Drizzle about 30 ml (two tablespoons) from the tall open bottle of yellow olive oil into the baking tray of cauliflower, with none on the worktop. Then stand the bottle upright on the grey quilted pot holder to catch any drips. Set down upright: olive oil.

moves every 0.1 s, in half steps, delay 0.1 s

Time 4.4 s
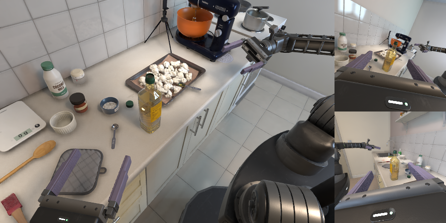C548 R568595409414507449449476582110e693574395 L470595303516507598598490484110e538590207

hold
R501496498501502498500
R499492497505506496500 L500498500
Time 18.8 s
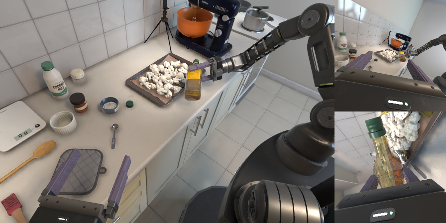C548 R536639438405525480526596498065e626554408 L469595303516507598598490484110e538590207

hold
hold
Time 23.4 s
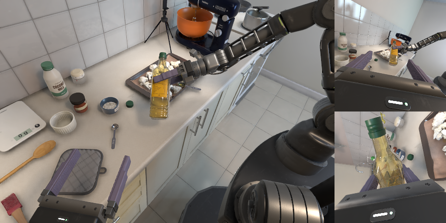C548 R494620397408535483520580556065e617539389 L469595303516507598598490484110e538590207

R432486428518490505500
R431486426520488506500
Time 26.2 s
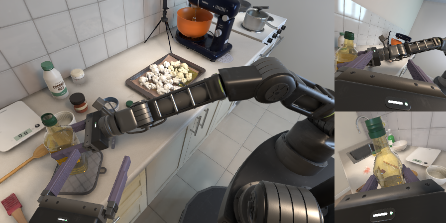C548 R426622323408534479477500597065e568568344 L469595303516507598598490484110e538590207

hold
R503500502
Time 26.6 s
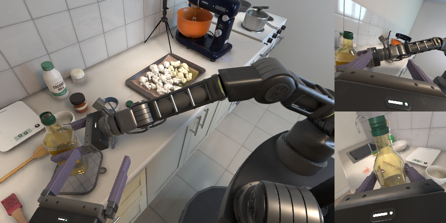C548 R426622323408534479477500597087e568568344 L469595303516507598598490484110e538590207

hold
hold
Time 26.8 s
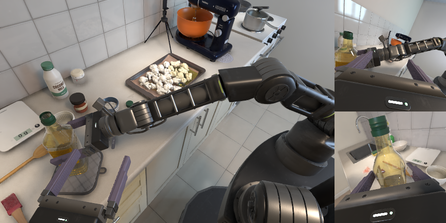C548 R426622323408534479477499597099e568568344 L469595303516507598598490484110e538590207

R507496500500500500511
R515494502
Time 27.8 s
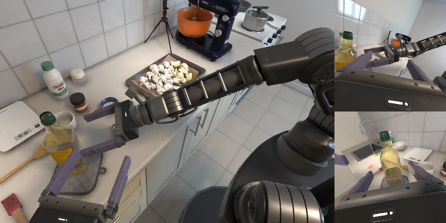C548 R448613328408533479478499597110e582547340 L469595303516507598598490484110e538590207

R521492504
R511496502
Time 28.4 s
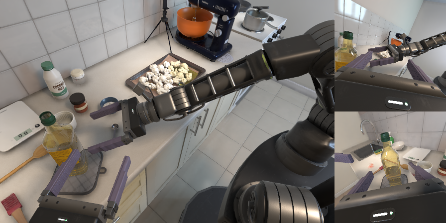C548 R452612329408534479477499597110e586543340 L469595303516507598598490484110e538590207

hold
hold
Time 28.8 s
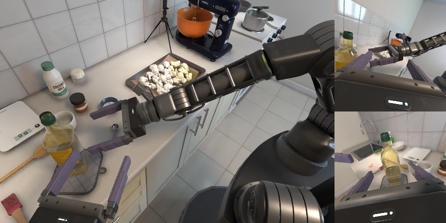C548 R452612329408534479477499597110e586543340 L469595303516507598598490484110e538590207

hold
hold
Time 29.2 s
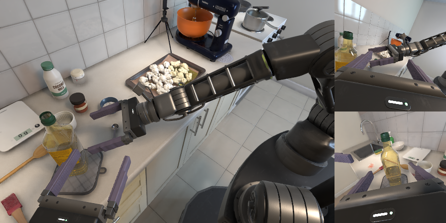C548 R452612329408534479477499597110e586543340 L469595303516507598598490484110e538590207

hold
hold
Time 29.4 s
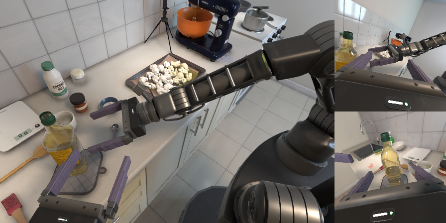C548 R452612329408534479477499597110e586543340 L469595303516507598598490484110e538590207

hold
hold
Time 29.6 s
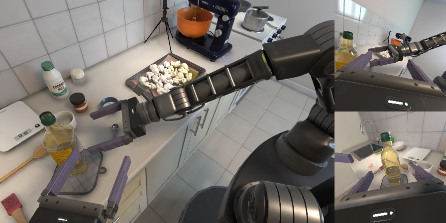C548 R452612329408534479477499597110e586543340 L469595303516507598598490484110e538590207

done
